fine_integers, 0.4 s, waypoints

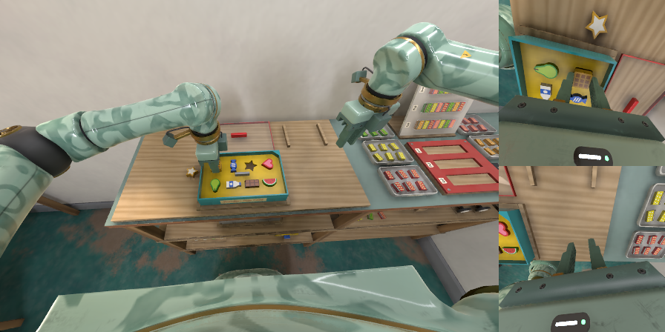R 452 -293 146, 0 0 -100, 25 -97 0, 25. L 453 76 73, 1 0 -100, 100 -1 1, 30. Base. Camera 159 -5 487, 56 -4 -83, -7 -100 0
45246,-29307,14641,-31169,-3930,-38,2486,45267,7613,7341,22252,22084,20,3009,0,0,0

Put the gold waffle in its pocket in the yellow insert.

45247,-29316,14639,-31168,-3929,-39,2486,45366,7599,6687,22248,22081,29,2515,-1,6,3
